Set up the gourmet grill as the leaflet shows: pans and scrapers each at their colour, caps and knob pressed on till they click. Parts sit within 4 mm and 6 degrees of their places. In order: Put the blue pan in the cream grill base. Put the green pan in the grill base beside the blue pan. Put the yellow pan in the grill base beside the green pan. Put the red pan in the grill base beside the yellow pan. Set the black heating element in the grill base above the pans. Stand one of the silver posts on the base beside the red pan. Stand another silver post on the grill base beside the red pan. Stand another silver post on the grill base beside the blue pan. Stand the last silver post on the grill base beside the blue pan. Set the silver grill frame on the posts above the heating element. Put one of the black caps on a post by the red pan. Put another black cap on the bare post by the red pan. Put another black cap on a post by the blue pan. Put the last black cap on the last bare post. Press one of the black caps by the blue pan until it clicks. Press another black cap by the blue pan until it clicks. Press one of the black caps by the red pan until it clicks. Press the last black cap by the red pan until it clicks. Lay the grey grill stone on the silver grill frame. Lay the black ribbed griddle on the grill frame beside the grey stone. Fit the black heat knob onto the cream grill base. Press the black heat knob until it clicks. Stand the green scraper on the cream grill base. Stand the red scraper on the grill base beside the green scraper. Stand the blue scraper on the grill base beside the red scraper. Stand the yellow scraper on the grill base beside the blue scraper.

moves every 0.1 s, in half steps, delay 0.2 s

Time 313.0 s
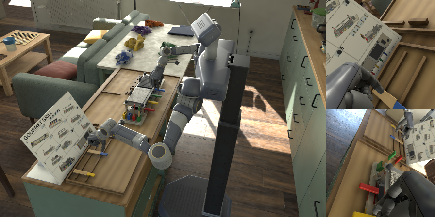C534 R494737663500600500450500413000t521544580i518545623m506543575r490540566l477539559e576687716 L420761545498600499569501427018t515477624i515429626m506457574r490460566l479461559e501711481

L506498499500536500500
L504500501498536499500
L503500500498536499500e475492511
L504498498501536498500
L506498499501536498500
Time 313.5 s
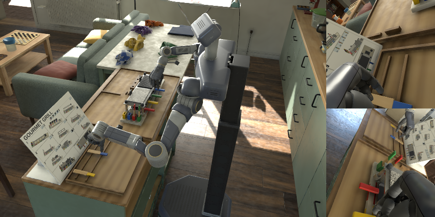C534 R494737663500600500450500413000t521544580i518545623m506543575r490540566l477539559e576687716 L421761545499600499539500408019t515477624i515429626m506457574r490460566l479461559e497711483

L506498499500536500500
L506498499499536504500
L507498497500534510500e491496506
L511500498502528518500
L514500495505518528500
